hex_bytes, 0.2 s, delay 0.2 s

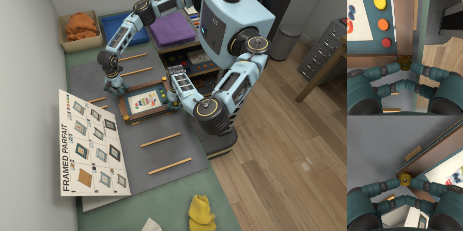R -303 803 654, -3 100 -8, 95 0 -32, 15, tips 19 -15 107, 19 16 107, -19 5 107, -19 -5 107. L 11 803 566, 3 100 -8, 95 0 31, 15, tips 19 15 107, 19 -15 107, -19 -5 108, -19 5 108. Base. Camera 1636, 0 84 54, 100 1 0

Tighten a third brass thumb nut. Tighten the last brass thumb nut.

800800800800800800FFE800800800800800800800800800800800800800800800800800800FFE800800800800800800800800800800800800800800800
